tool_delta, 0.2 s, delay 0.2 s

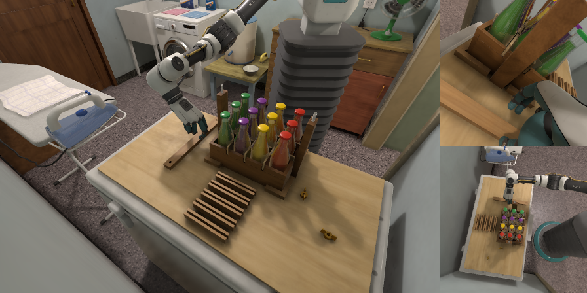R -104 514 602, 1 100 -1, 83 -1 -56, 43, tips 15 18 124, 24 76 126, 6 76 125, -10 40 66, -21 38 59. Base. Camera 1425, -2 70 71, 100 3 0

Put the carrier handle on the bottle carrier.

R500498505501500500501t500499500r500501500l501500500 B500500500
